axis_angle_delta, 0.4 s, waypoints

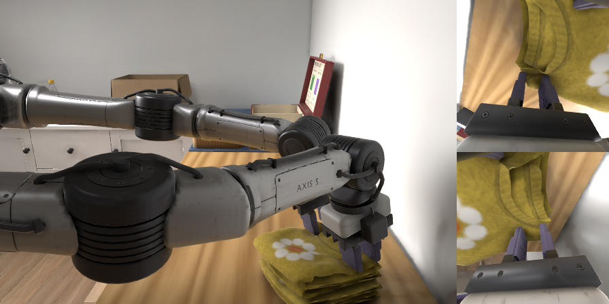R 749 -99 87, 24 7 -97, 93 29 25, 26. L 719 17 86, 24 7 -97, -93 -28 -25, 26. Base. Camera 486 -575 427, 9 95 -31, 99 -10 -1

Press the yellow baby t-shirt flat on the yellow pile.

right position: 0.3 0.0 -0.1; rotation: 0.07 0.99 -0.10 0.2; gripper: 2.6
left position: 0.3 0.3 -0.1; rotation: -0.47 0.77 0.44 0.3; gripper: 2.6
base: 0.0 0.1 0.0
